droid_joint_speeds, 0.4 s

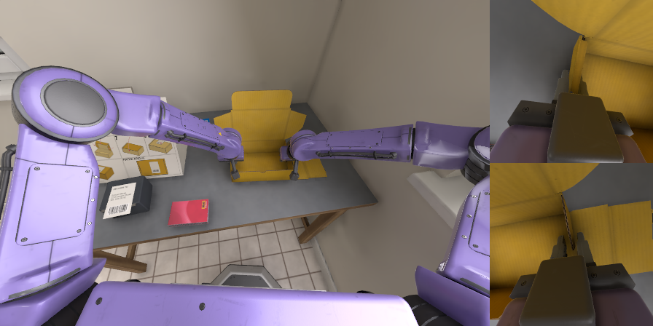R joints 121 34 44 107 -92 -52 87, 578 -155 32, 50 4 -87, 10 -99 1, 24. L joints 128 5 33 99 -68 -42 96, 565 74 20, 42 3 -91, 9 -100 1, 13. Torso joints 635. Base. Camera 122 2 564, 62 2 -78, 4 -100 0

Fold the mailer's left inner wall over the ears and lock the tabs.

[0.26, 0.14, 0.14, -0.01, 0.65, -0.32, -0.37, 0.70, -0.01, 0.00, 0.00, 0.00, -0.01, 0.01, 0.01, 0.96, 0.003, 0.000, 0.000, 0.000]
